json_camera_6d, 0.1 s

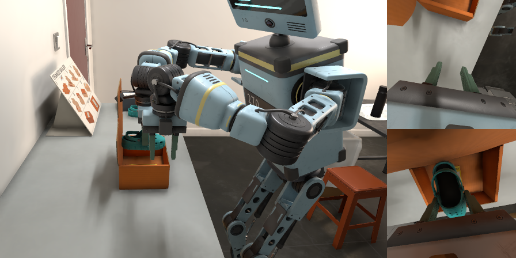R -165 28 1044, -8 91 40, -17 -40 90, 59. L -83 69 833, -8 92 39, 98 0 19, 45. Base. Camera 594, 8 -92 -39
{"right": {"position": [-0.165, 0.028, 1.044], "rotation": [-0.982, -0.001, -0.188, -0.171, -0.404, 0.899], "gripper": 0.059}, "left": {"position": [-0.083, 0.069, 0.833], "rotation": [-0.172, -0.394, 0.903, 0.982, 0.004, 0.188], "gripper": 0.045}, "base": [0.000, 0.000, 0.000]}

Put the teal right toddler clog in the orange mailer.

{"right": {"position": [-0.165, 0.042, 1.014], "rotation": [-0.985, -0.015, -0.175, -0.154, -0.399, 0.904], "gripper": 0.053}, "left": {"position": [-0.083, 0.069, 0.833], "rotation": [-0.171, -0.395, 0.903, 0.982, 0.004, 0.188], "gripper": 0.045}, "base": [0.000, 0.000, 0.000]}
